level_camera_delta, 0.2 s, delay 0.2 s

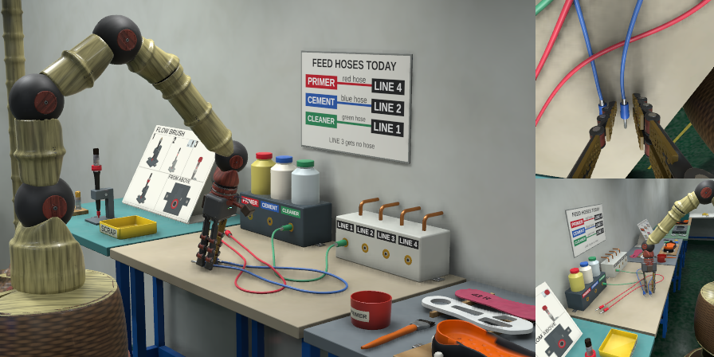R -153 592 2136, -22 97 12, -48 0 -88, 28. Base. Camera 617, 0 18 98, 100 1 0

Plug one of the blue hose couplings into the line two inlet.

R500504500501500500472 B500500500
